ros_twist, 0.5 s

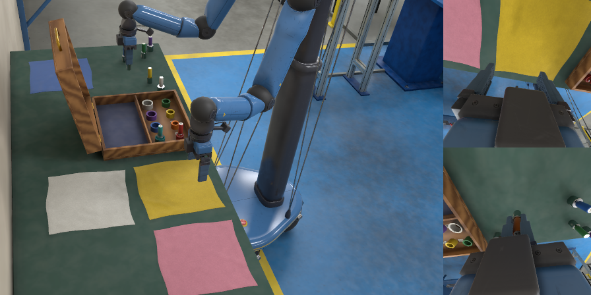R 535 -283 108, 0 -1 -100, 0 -100 1, 17. L 467 435 132, 0 0 -100, 0 -100 0, 94. Base. Camera 893 1482 1162, -33 -69 -64, -93 34 11

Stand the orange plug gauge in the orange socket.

right_twist: {linear: {x: -0.058, y: 0.208, z: -0.001}, angular: {x: 0.00, y: 0.00, z: 0.00}}
right_gripper: {position: 0.013}
left_twist: {linear: {x: 0.000, y: 0.000, z: 0.000}, angular: {x: 0.00, y: 0.00, z: 0.00}}
left_gripper: {position: 0.094}
cmd_vel: {linear: {x: 0.000, y: 0.000}, angular: {z: 0.000}}
